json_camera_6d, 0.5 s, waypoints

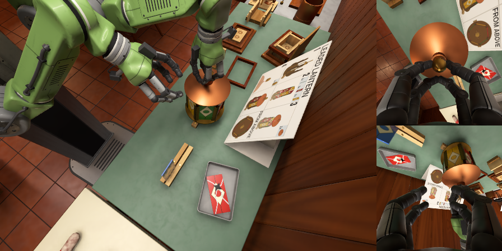R -40 -106 482, 65 30 70, -3 -91 42, 47, tips 18 -32 147, 18 32 146, -18 31 147, -18 -31 147. L 53 -156 576, 0 43 90, 56 75 -36, 19, tips 20 17 146, 18 -18 146, -18 -6 145, -18 3 146. Base. Camera 703, -1 -42 -91
{"right": {"position": [-0.040, -0.106, 0.482], "rotation": [-0.761, 0.295, 0.578, -0.031, -0.906, 0.421], "gripper": 0.047, "thumb": [0.018, -0.032, 0.147], "index": [0.018, 0.032, 0.146], "middle": [-0.018, 0.031, 0.147], "ring": [-0.018, -0.031, 0.147]}, "left": {"position": [0.053, -0.156, 0.576], "rotation": [0.831, -0.505, 0.235, 0.557, 0.750, -0.357], "gripper": 0.019, "thumb": [0.020, 0.017, 0.146], "index": [0.018, -0.018, 0.146], "middle": [-0.018, -0.006, 0.145], "ring": [-0.018, 0.003, 0.146]}, "base": [0.000, 0.000, 0.000]}

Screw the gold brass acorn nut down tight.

{"right": {"position": [-0.040, -0.106, 0.481], "rotation": [-0.761, 0.295, 0.578, -0.031, -0.906, 0.421], "gripper": 0.047, "thumb": [0.018, -0.032, 0.147], "index": [0.018, 0.032, 0.146], "middle": [-0.018, 0.031, 0.147], "ring": [-0.018, -0.031, 0.147]}, "left": {"position": [0.052, -0.158, 0.574], "rotation": [0.844, -0.489, 0.219, 0.536, 0.763, -0.361], "gripper": 0.023, "thumb": [0.020, 0.020, 0.146], "index": [0.018, -0.019, 0.146], "middle": [-0.018, -0.012, 0.146], "ring": [-0.018, 0.010, 0.146]}, "base": [0.000, 0.000, 0.000]}
